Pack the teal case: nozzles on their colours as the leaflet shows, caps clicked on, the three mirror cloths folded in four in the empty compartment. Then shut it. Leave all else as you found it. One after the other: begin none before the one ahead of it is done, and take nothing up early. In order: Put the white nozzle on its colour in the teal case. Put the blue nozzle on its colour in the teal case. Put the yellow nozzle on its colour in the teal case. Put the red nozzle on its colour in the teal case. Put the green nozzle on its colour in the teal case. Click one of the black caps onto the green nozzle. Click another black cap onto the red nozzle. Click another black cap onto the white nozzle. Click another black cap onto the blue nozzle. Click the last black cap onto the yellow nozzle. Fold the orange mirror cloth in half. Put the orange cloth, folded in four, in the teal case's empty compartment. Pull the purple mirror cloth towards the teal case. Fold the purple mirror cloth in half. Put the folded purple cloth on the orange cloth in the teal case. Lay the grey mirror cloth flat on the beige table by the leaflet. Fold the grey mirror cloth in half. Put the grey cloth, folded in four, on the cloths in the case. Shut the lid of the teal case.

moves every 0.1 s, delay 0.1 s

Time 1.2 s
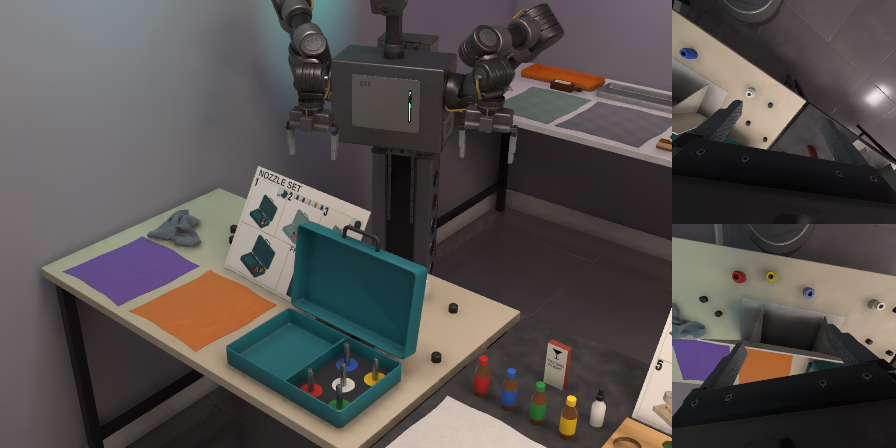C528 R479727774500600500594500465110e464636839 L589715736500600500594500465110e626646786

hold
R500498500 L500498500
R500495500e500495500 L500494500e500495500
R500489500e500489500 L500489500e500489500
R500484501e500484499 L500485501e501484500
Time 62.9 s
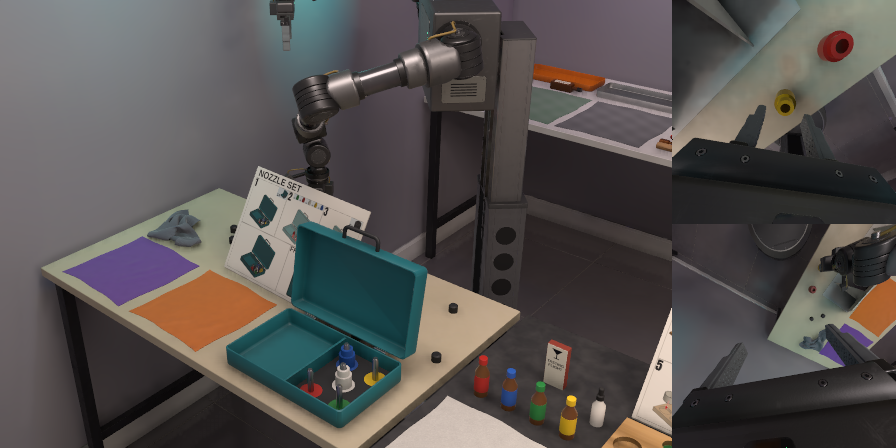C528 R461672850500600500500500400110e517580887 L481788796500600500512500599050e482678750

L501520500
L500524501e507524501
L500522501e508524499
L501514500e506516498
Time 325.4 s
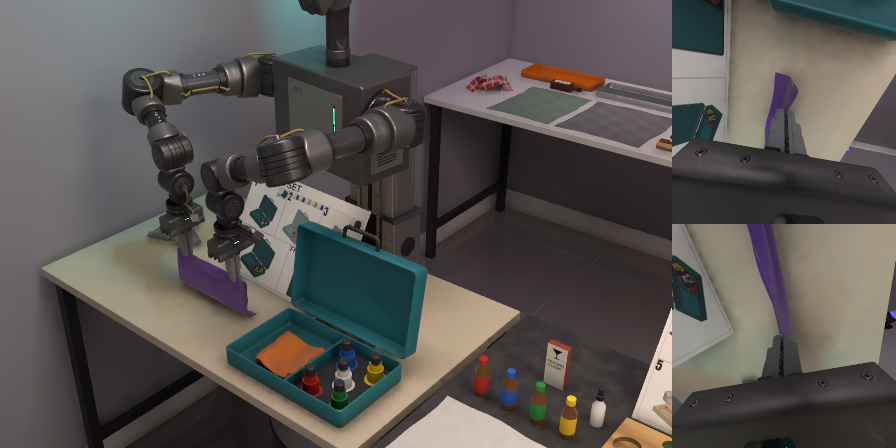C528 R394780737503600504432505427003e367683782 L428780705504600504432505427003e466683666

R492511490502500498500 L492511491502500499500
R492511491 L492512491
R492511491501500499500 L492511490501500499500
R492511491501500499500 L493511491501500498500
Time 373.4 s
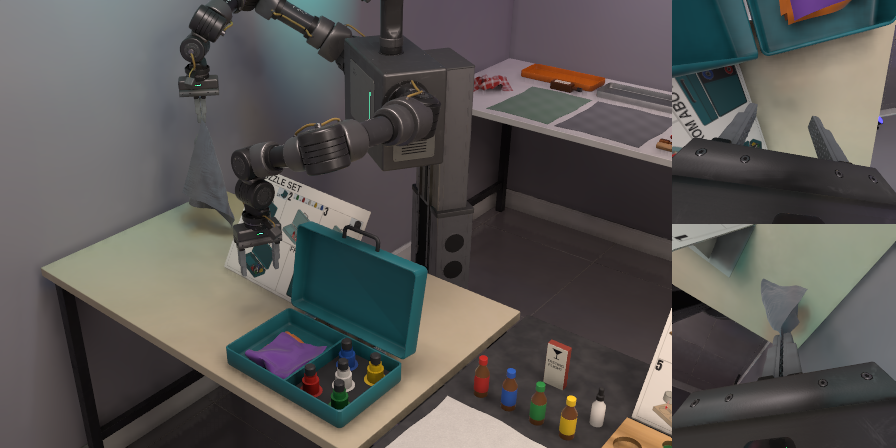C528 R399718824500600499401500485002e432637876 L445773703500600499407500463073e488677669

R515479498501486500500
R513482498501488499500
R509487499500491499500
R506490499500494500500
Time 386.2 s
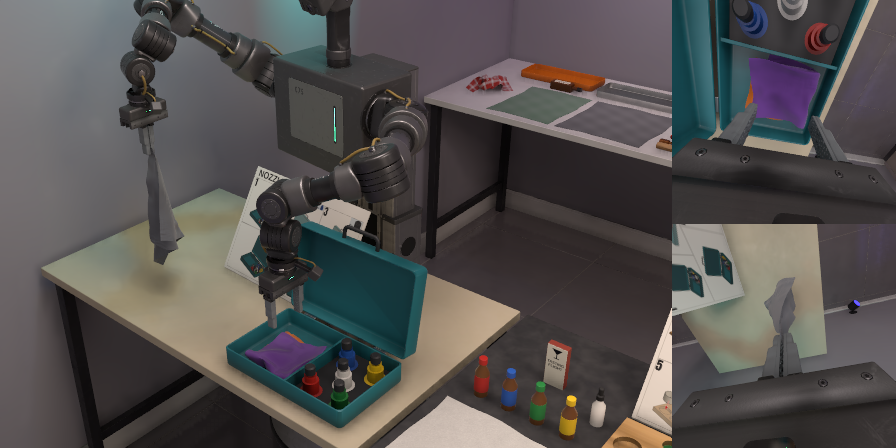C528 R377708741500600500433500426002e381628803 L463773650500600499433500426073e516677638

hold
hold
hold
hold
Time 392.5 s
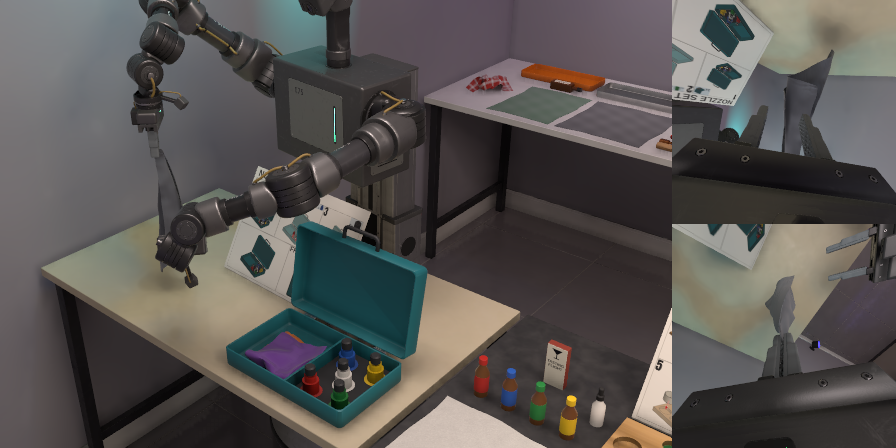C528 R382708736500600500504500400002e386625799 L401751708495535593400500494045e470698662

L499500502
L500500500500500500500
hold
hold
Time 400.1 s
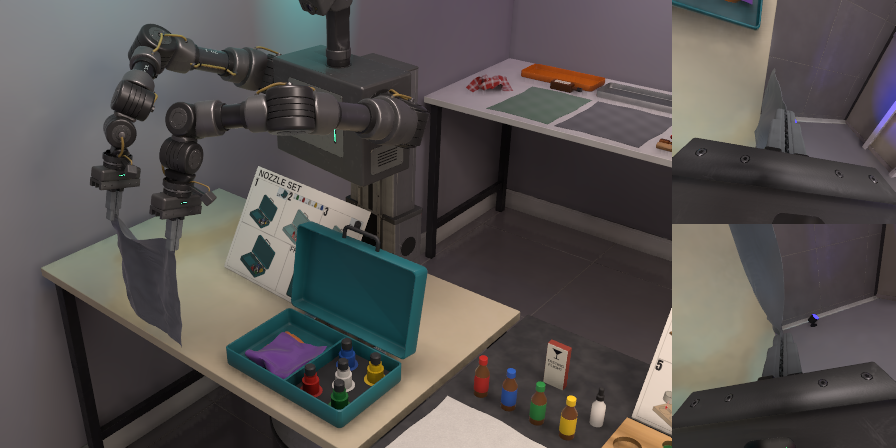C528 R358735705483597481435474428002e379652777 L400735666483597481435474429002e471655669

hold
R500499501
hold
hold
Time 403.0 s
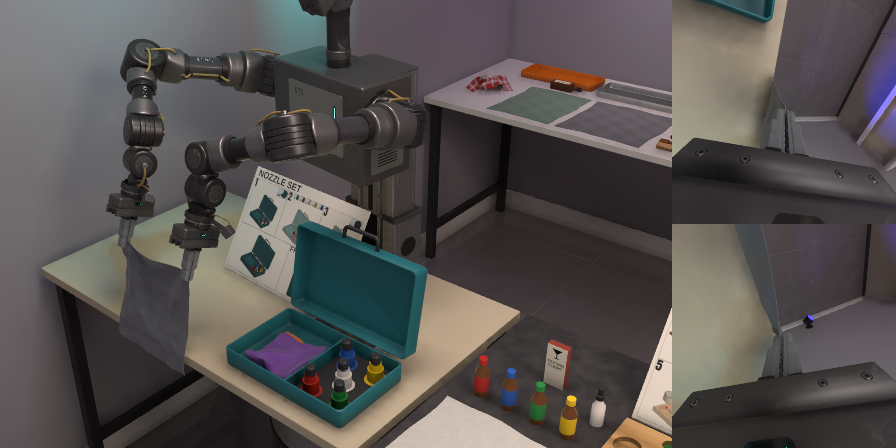C528 R360760714475593472438462431002e369664786 L405761674475593473438463431002e469669665

R512517515502500499500 L511517514502500498500
R511517514502501499500 L511516513
R510515512502500499500e495514503 L510515512501500499500
R509513510501500499500e493515507 L509513510501500499500
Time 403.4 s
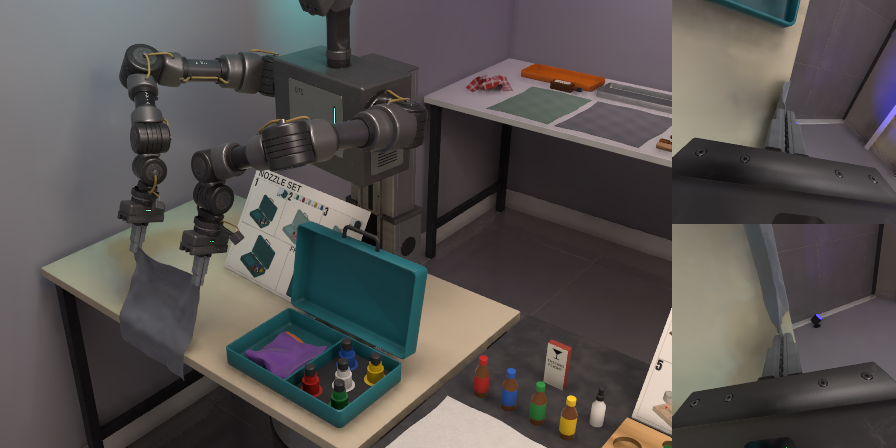C528 R365768720477594474437465431002e368668787 L410768679477594475437466431002e468674665

R507510508501500499500e496512503 L507509508501500499500
R505507506 L505507506501500499500
R503503502
R501501500
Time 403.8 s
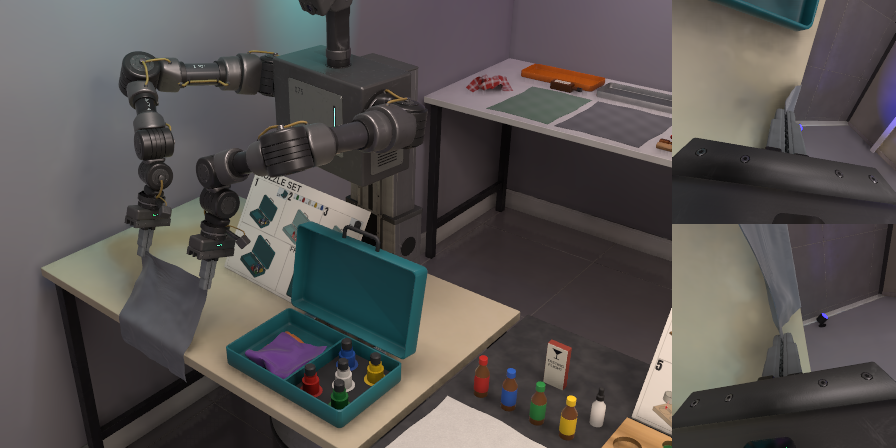C528 R368772724478595476437467430002e366673789 L413772683478595476436468430002e468677665

hold
hold
hold
hold
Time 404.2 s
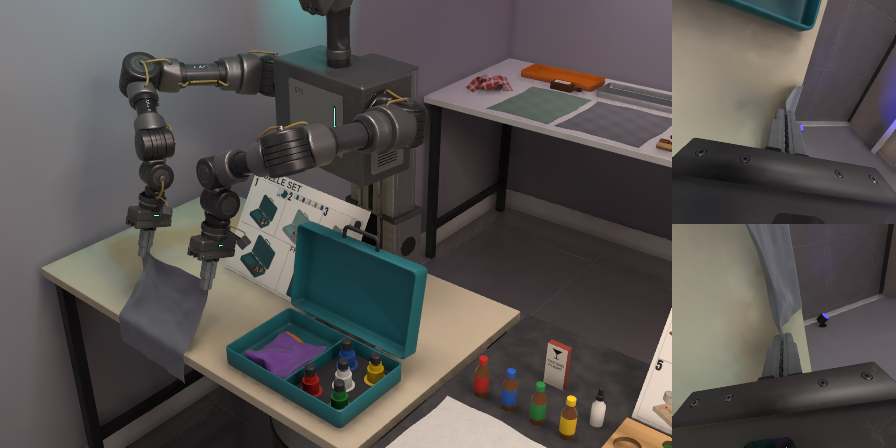C528 R368773724478595476437467430002e366673789 L413773683478595476436468430002e468677665

hold
hold
hold
hold
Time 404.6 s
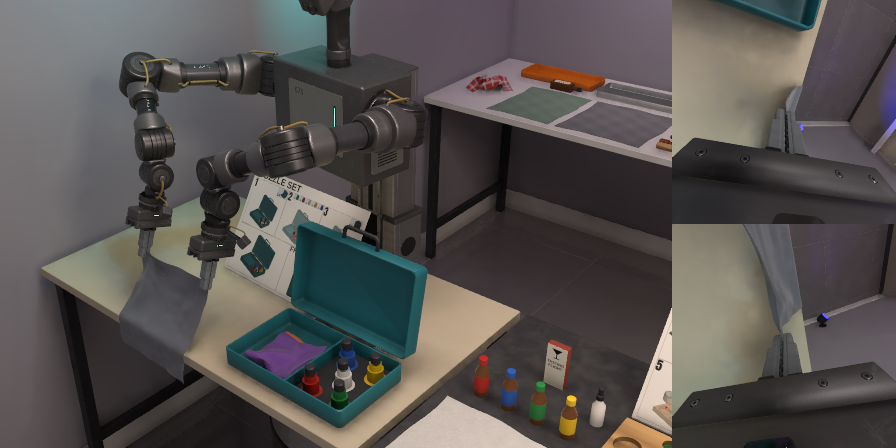C528 R368773724478595476437467430002e366673789 L413773683478595476436468430002e468677665

hold
hold
hold
hold
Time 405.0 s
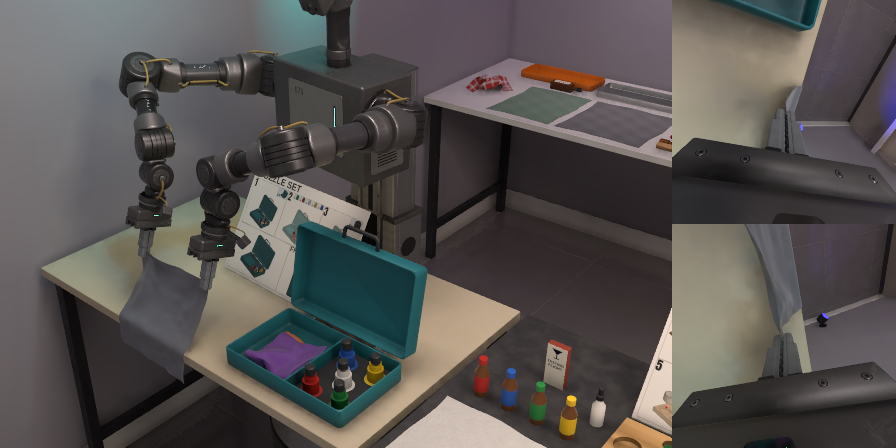C528 R368773724478595476437467430002e366673789 L413773683478595476436468430002e468677665

R503504504500500499500 L503504504
R506508507501500499500 L506508507501500500500
R508512510501500499500 L508512510502500499500
R510515512502500498500 L510515512502500498500
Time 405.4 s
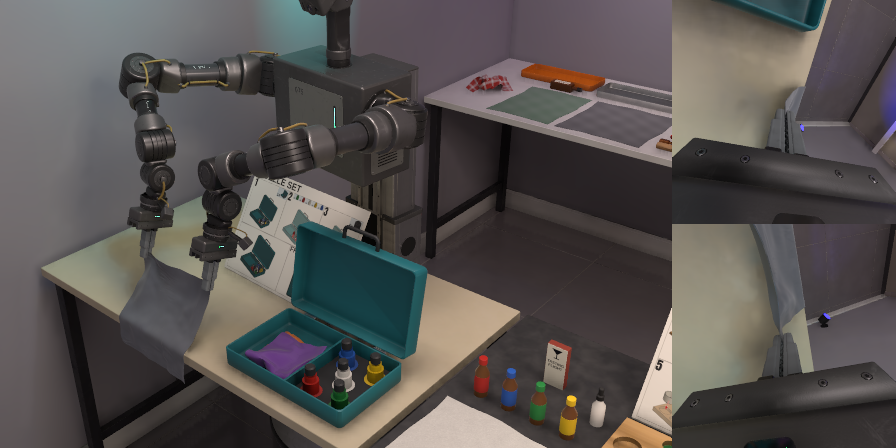C528 R370774725479595476437468430002e366674789 L415774684478595477436468430002e468678665

R512517514502500498500 L512517514502500498500e496509503
R512517514502500498500 L513518514502500498500
R513518515503500498500 L513518515503500498500
R513518515503501498500 L513519515503500498500
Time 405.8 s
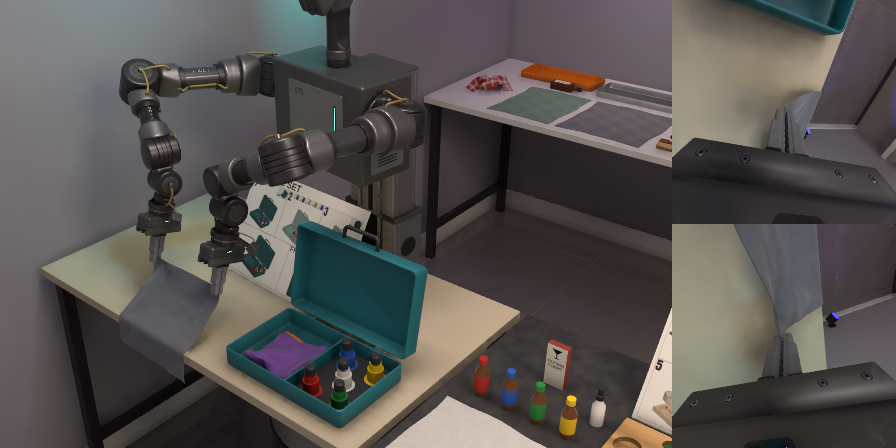C528 R375781730481596479436472429002e365679790 L419781690481596479435472429002e467682666

R513519515503500498500 L513519515503500498500
R513519515503500497500 L513518515503500498500
R513518516503500497500 L513517516503500497500
R514517517502500498500 L514517517503500497500
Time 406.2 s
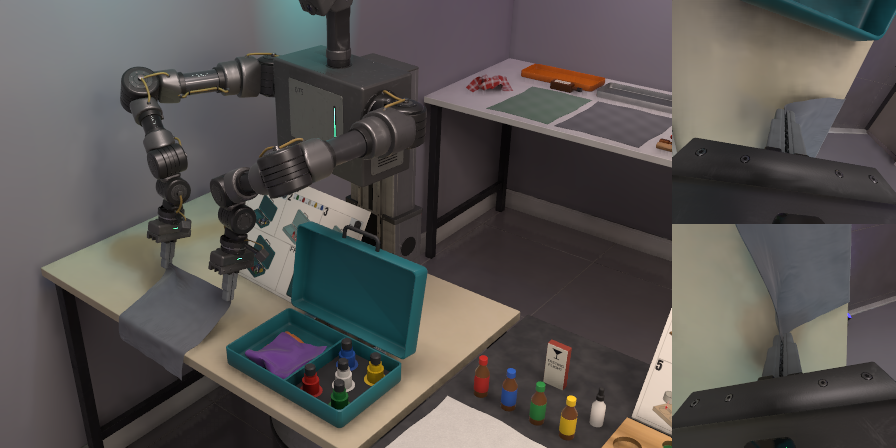C528 R380789737485597483435477428002e364684790 L425789696484597483435477428002e466689666

R514516517502500498500 L515516517502500498500
R514515517502500498500 L515515516502500498500
R515514517503500498500 L515515517502500498500e496510505
R516514518503500498500e498519506 L515514518503500498500
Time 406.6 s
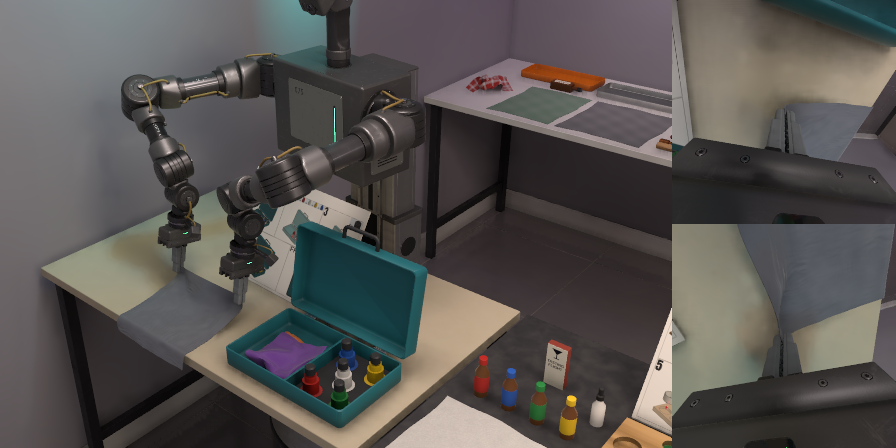C528 R386796744488598486434481427002e364690791 L431796703488598487434482427002e465695667

R516513518503500497500e497520509 L516513519503500497500
R516512519503500497500e499515505 L516511519503500497500
R514509517502500498500 L514508516502500498500
R513506514502500498500 L512506514502500498500
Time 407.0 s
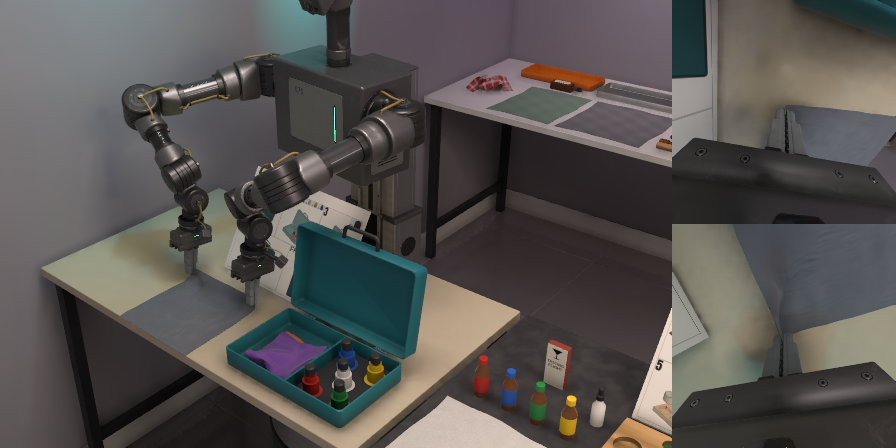C528 R393802751491599490434487426002e364697793 L438802711491599490433487427002e464700670

R510504511 L510505511
R507503508502500499500 L507503508501500499500
L504501504
R501500501 L501501502501500500500
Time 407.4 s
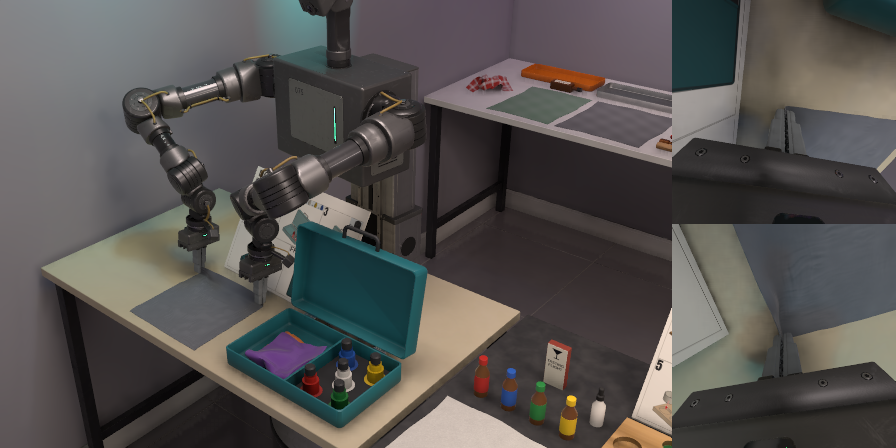C528 R398804756493599492433489426002e364699793 L443804715493599492433489427002e463703671

L500501500
hold
hold
L500500500
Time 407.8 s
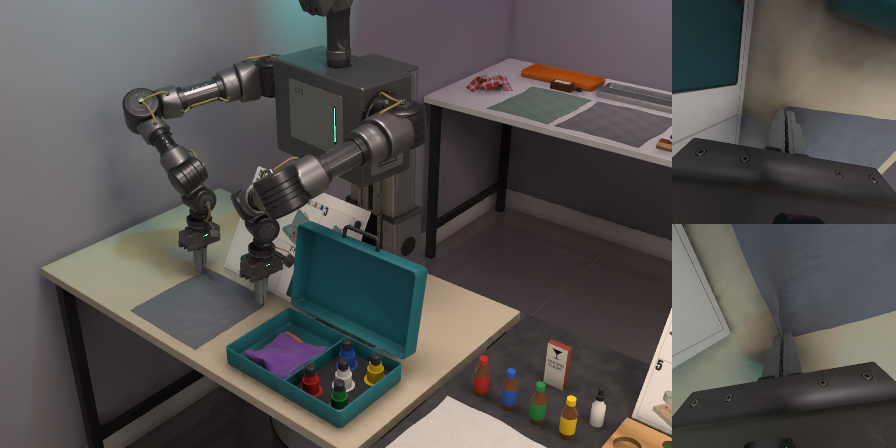C528 R398804756493600493433490426002e364699793 L443804716493599493433490426002e463703671

R500500501500500500522 L501500500500500500522
R501500501 L501500501501500499500
R502501502501500499500 L502501502502500498500
R502501502502500498500 L502500502
R502500502502500498500 L501500502502500499500
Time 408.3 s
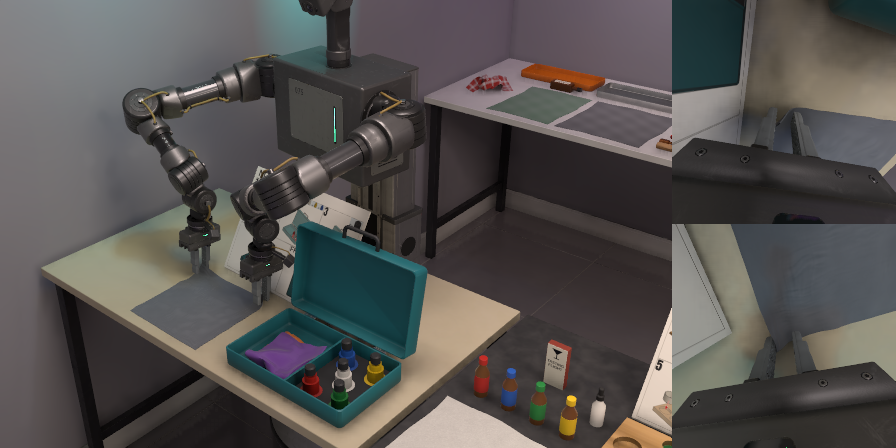C528 R398804757494600493433491426024e364700793 L443804716494600494433492426024e464704671

R502500502502500498500 L501500502502500499500
R501500502502500499500 L502500502502500498500
R501500502502500499500 L502500502502500498500
R502500502 L501500502
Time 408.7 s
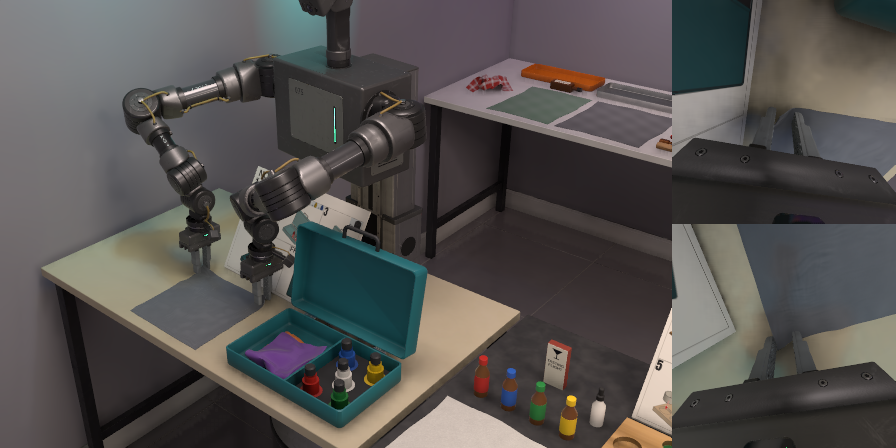C528 R399805758497600496433495426024e364699793 L444805717496600497433495426024e464704670

R501500501501500499500
hold
hold
hold
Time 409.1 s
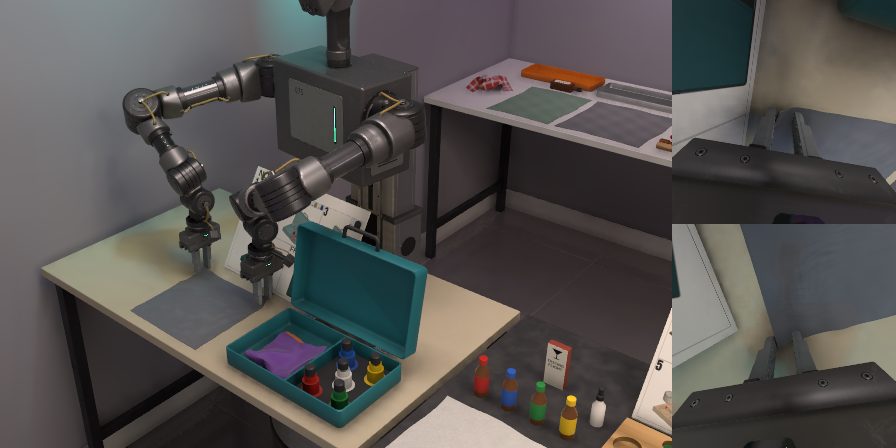C528 R399805758498600498433497426024e364699793 L444805717497600498433496426024e464704670

R504498503501500499500 L503499503502500498500
R506496506502500498500 L506496506503500497500
R504489504502500498500 L504489505
R501481500501500499520 L499482501501500500520
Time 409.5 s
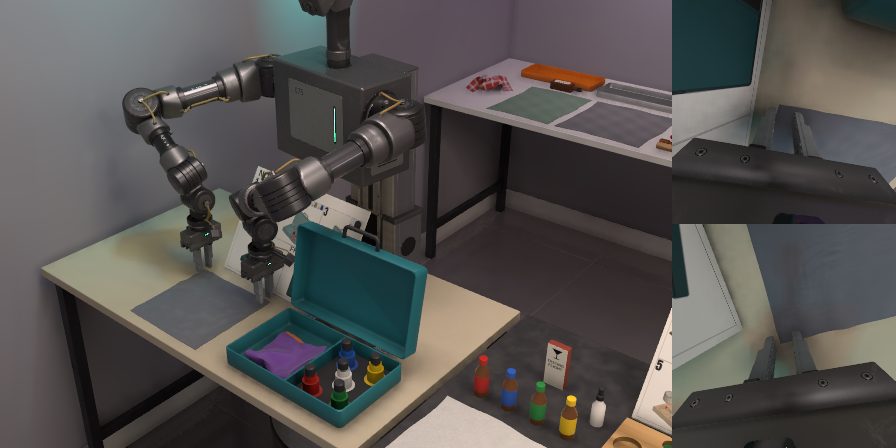C528 R401804759499600499433499426024e364699793 L446804719500600500433500426024e465704670

R498479492 L493480497
R495482485 L488482492
R492487480 L484486487
R490490477 L481489484
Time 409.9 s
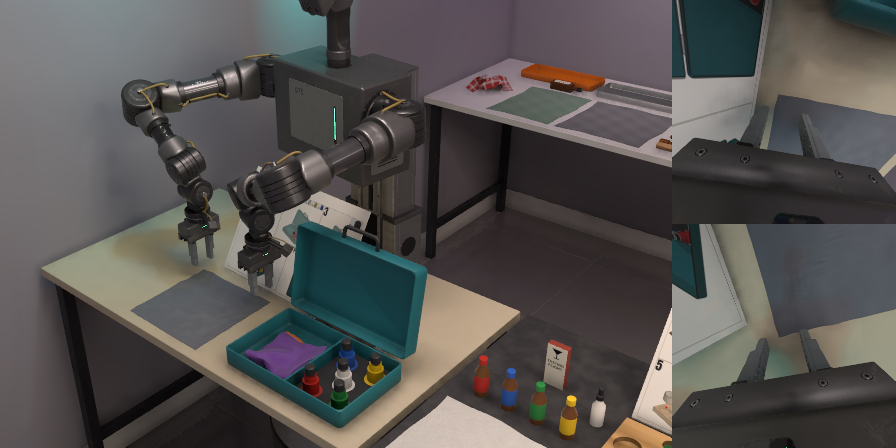C528 R400796756500600500433500426044e363693792 L443796718500600501433500426044e465698668

R491492477 L481492484e499488500
R491492477 L481493485
R489495477 L480495484
R488499476 L480499484
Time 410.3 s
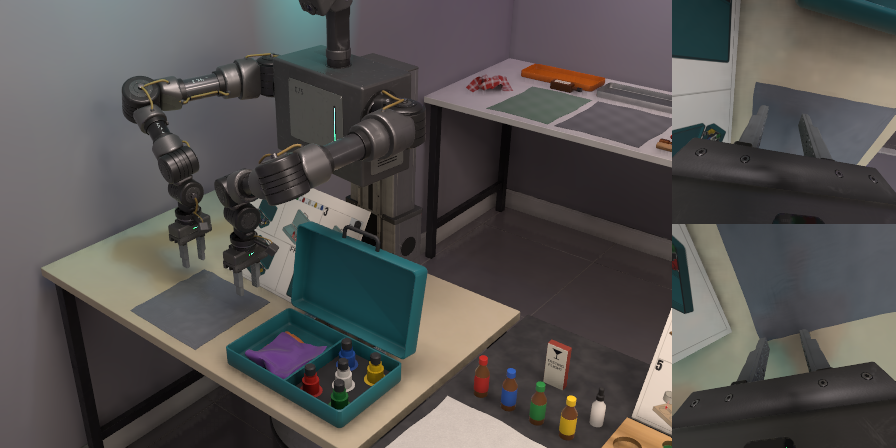C528 R395792747500600500433500426044e365689788 L435792711500600501433500426044e465693667

R488502476e507499486 L480502483
R488504477e508499485 L481504483
R489504480e507501488 L484504485
R492504483e506505490 L486504488
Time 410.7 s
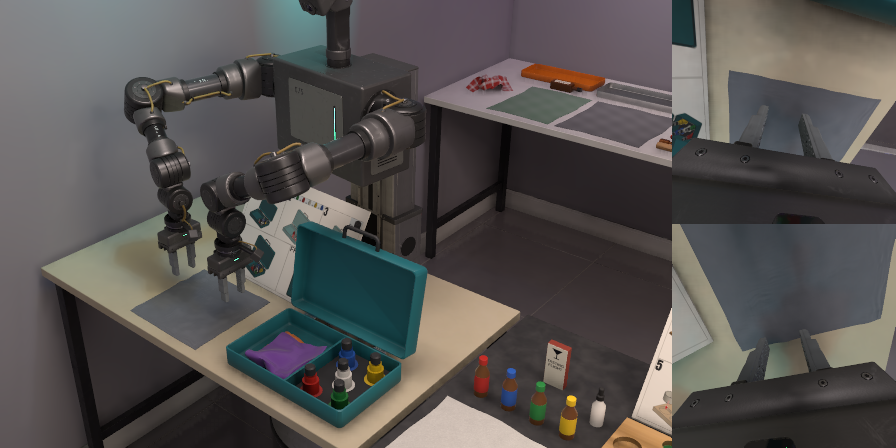C528 R390793737500600500433500426044e368689782 L426793704500600501433501426044e464692668

R493503488e504505493 L489503491
R495501491e503502496 L492501494
R498501496e502500496 L497501497
Re501498498
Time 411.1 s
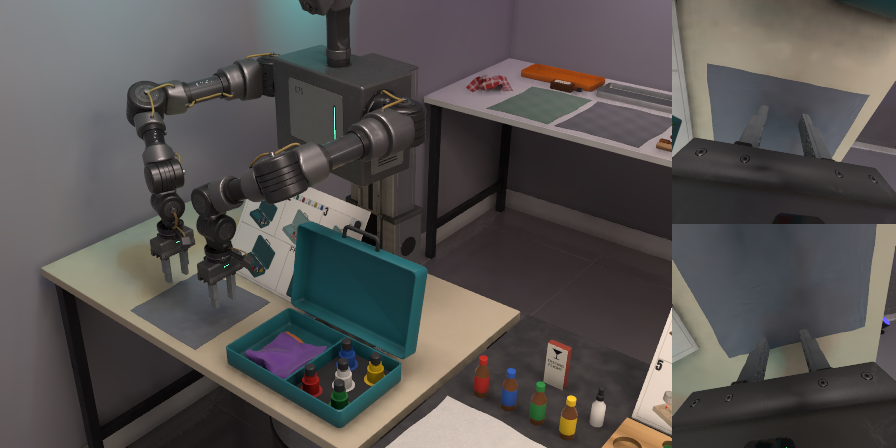C528 R387794731501600500433500426044e370690779 L421794700500600501433501426044e463693669

hold
hold
R499504500 L500504500
R499508500 L499508500
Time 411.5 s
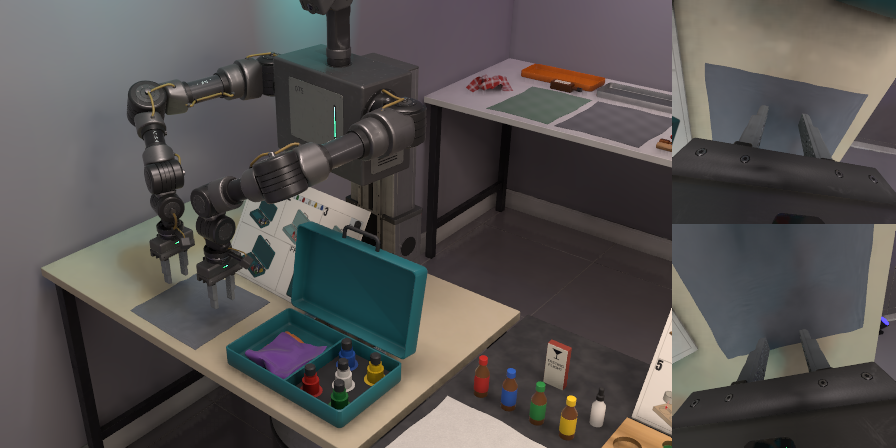C528 R387794731500600500433500426044e370690778 L421794700500600501433500426044e463693669

R500513500 L499513500
R500516499 L499516499
R499518499 L500518499
R499517500 L499517500
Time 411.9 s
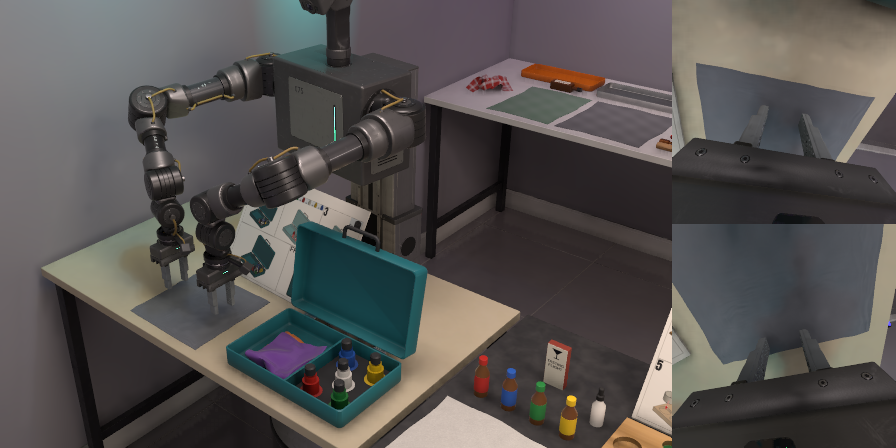C528 R386799731500600500433500426044e371693778 L420799700500600501433501426044e463697670

R500513500 L499513500
R500508500 L500508500
L500503500
hold
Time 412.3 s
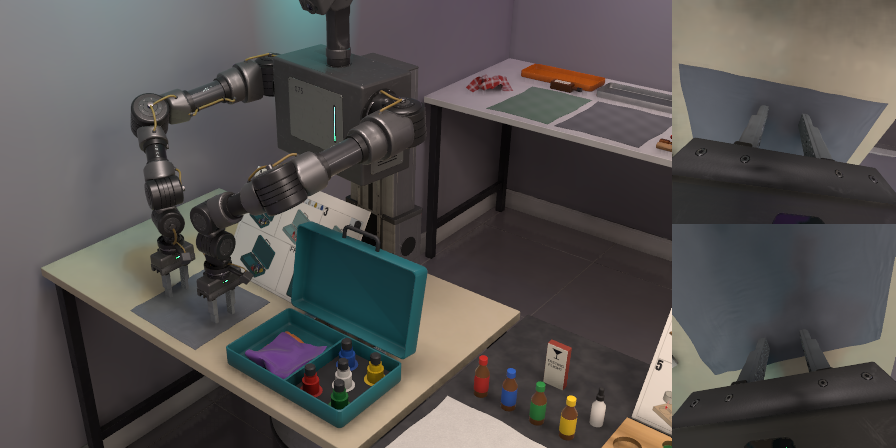C528 R386805730500600500433500426044e372698777 L420805699500600501433501426044e463701671

R500500500
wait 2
R500500500 L500501500
R500501500 L501502500
R500502500 L501502500
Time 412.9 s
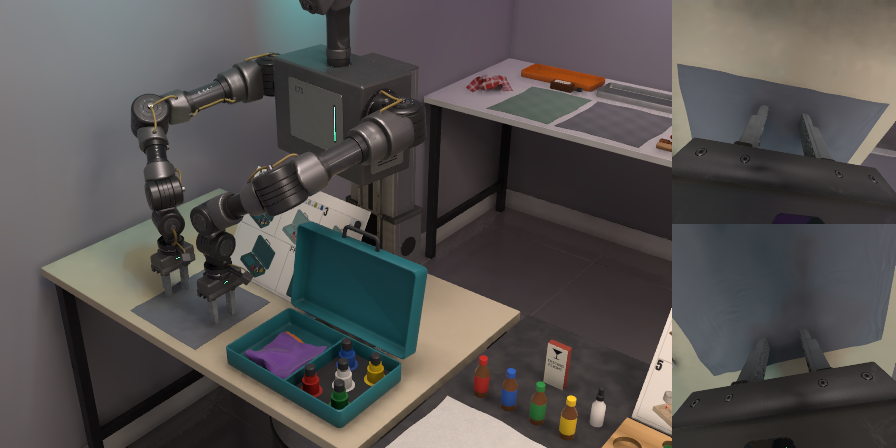C528 R386805730500600500433500426044e372698777 L420805699500600501433500426044e463702672

R500503500 L500502500
R500503500 L500502500
R500502500500500500493 L500502501500500500490
L500503500500500500490
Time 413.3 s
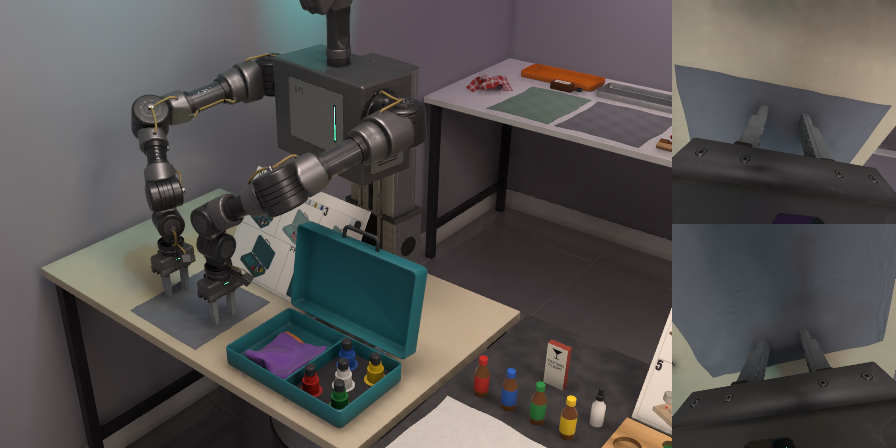C528 R386806730500600500433500426044e372699777 L420806699500600501433500426044e463702672

L500503500500500500490
L500503500500500500496
R500503500500501500490 L500502500500500499495
R500503500500501500490
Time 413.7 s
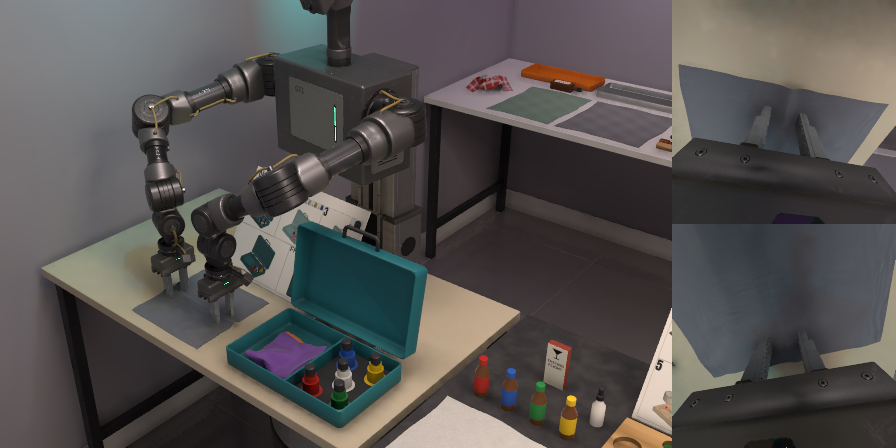C528 R386806730500600500433500426037e372699777 L420806699499600500433500426036e463702672

R500502501500500500503 L500502500500500500500
hold
R500503500500500500492 L500503500500500500493
hold
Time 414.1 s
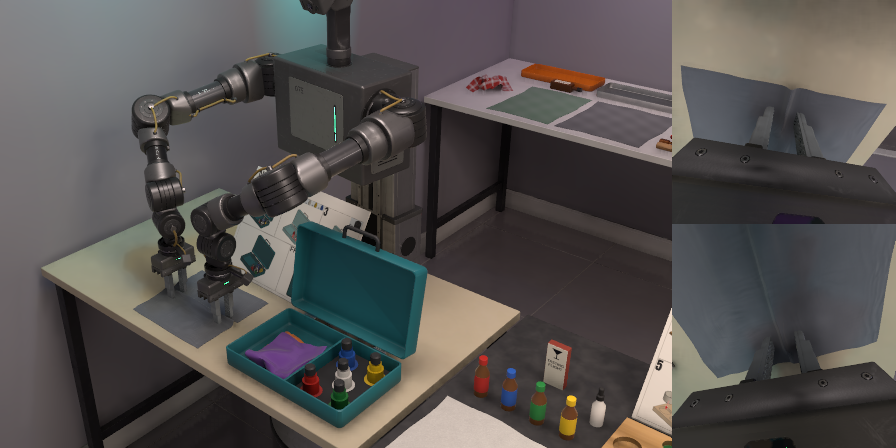C528 R386806730500600499433500426030e372699777 L420806700500600500433500426023e462702672

R500502500500500500491 L500502500
hold
R499502500500500500496 L500502499501500500494
hold
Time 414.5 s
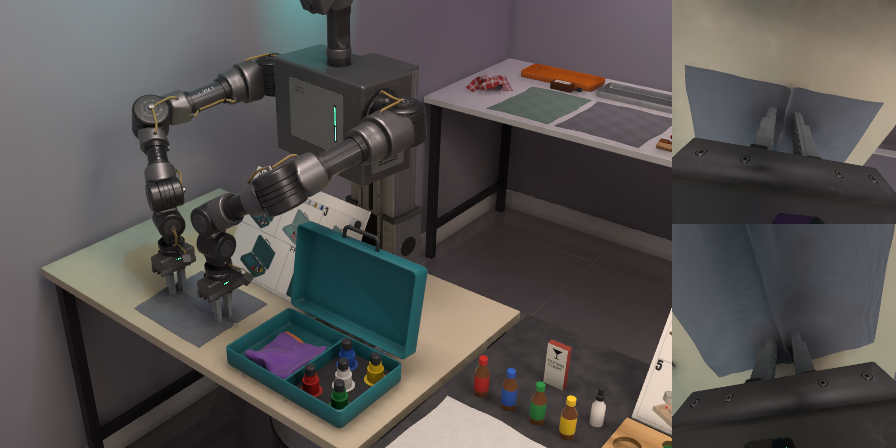C528 R386806730500600500433500426018e372699777 L420806700500600500433500426017e463702672

L500502500500500500500
L500503500
R499503501501500500493 L500502500500500500494
hold
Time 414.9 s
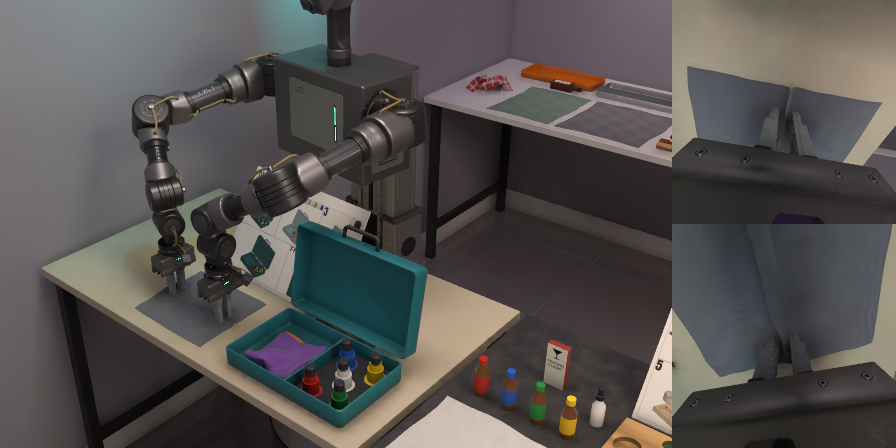C528 R386806730500600499433500426017e372699777 L420806700500600500433500426016e463702672

R500503500500500500495 L500503499500500500495
R500503500500500500495 L500503499500500499495
hold
R500502500500500500495 L500502500500500500500
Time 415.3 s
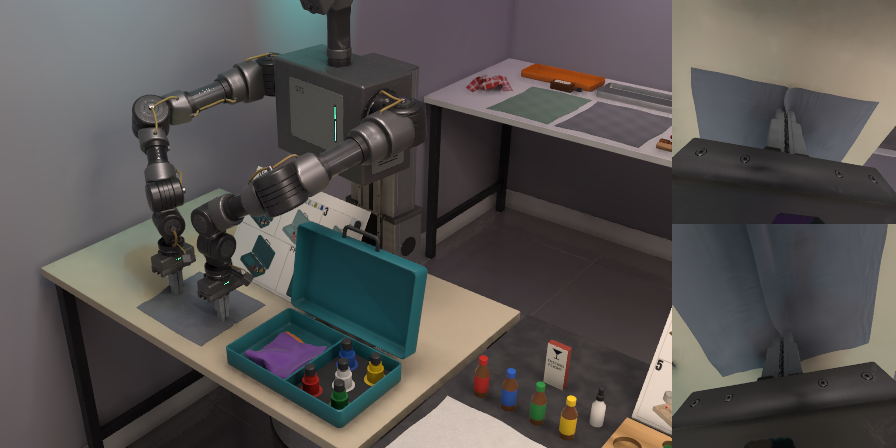C528 R386806730500600500433500426003e372699777 L420806700500600500433500426003e462702672

hold
R500503500
L500503499
hold
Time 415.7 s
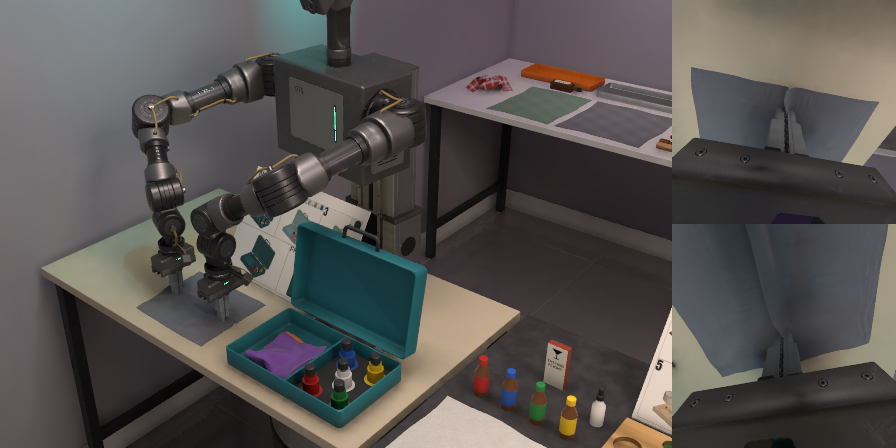C528 R386806730500600500433500426002e372699777 L420806700500600500433500426003e462702672

R500502500 L500502499
hold
R499503500
L500503500
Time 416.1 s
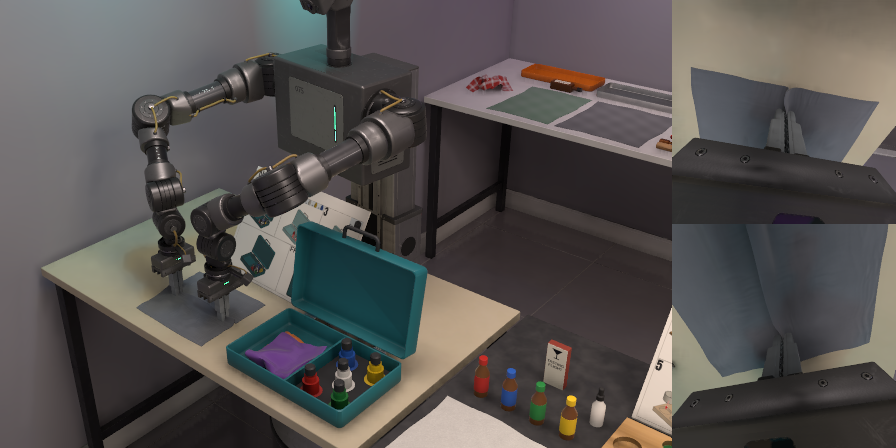C528 R386806730500600500433500426002e372699777 L420806700500600500433500426003e463702672

hold
R500502500 L500502499
hold
R500503500
L500503500
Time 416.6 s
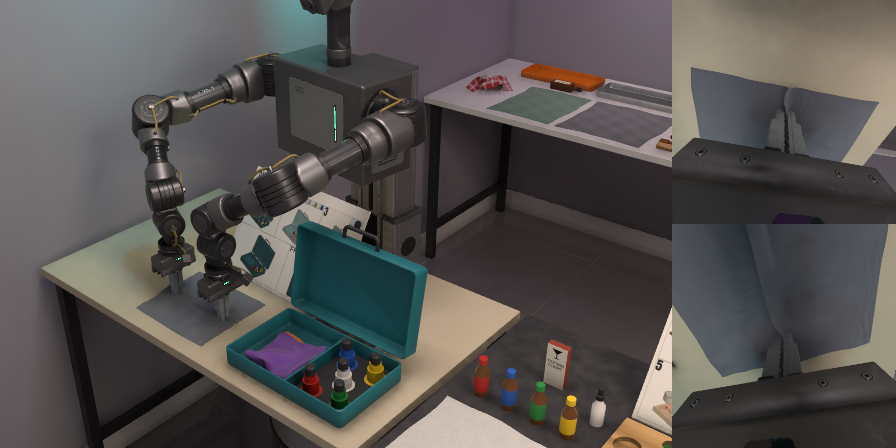C528 R386806730500600500433500426002e372699777 L420806700500600500433500426003e463702672

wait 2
L500502499
hold
R500502500
L500503499
hold
R500503500
L500502500
hold
L500503499
hold
R500502500
L500502499
R499503500
hold
L500503499
